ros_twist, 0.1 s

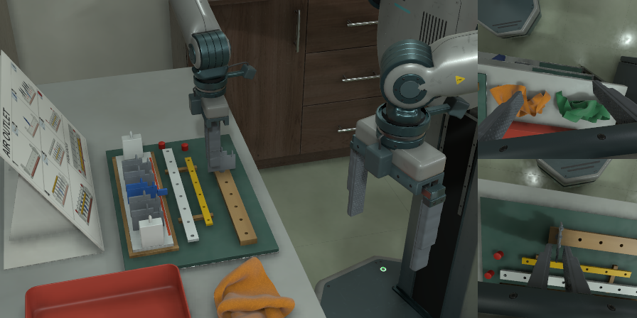R 495 -196 68, 0 0 -100, 30 95 0, 20. L 521 373 278, 0 0 -100, 0 100 0, 128. Base. Camera 1111 943 958, -42 -71 -57, -86 52 0

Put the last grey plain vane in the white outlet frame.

right_twist: {linear: {x: 0.000, y: 0.000, z: 0.000}, angular: {x: 0.00, y: 0.00, z: 0.00}}
right_gripper: {position: 0.000}
left_twist: {linear: {x: 0.000, y: 0.000, z: 0.000}, angular: {x: 0.00, y: 0.00, z: 0.00}}
left_gripper: {position: 0.128}
cmd_vel: {linear: {x: 0.000, y: 0.000}, angular: {z: 0.00}}
